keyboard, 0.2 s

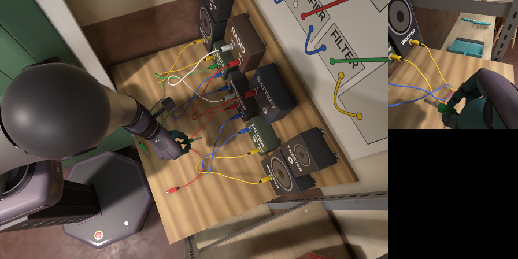R 2 744 196, 48 82 33, 37 16 -92, 2, tips 17 35 124, 16 58 126, 7 45 63, -10 43 56, -22 42 51. Base. Camera 892, 4 95 30, 100 -4 0

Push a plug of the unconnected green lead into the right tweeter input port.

> d38 s13 i2 q3 j1 x2 thumb 0 3 -1 index 1 -2 -1
